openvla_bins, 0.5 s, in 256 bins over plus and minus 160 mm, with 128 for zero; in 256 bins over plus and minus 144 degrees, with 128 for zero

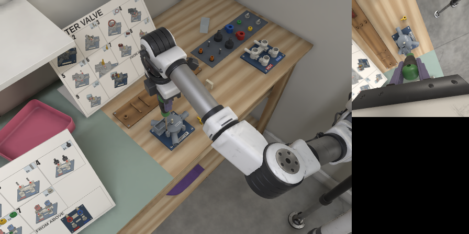R -33 -42 869, 3 53 85, 52 72 -47, 31. Base. Camera 931, 0 -55 -84

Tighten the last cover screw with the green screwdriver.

131 129 127 127 98 81 50 128 128 128
